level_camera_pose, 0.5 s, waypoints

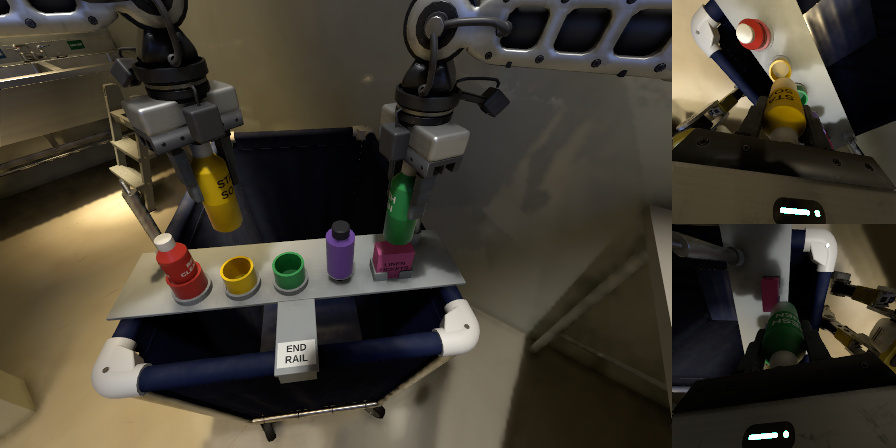R 101 236 315, 0 100 0, 37 0 -93, 46. L -173 211 321, 0 100 0, 64 0 77, 46. Base. Head 0 42. Camera 486, 0 67 74, 100 0 0
R525559329500600500537500407046 L457553330500600500564500577046 B500500500 E500500

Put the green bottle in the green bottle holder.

R525559329500600500537500407043 L457553330500600500564500577042 B500500538
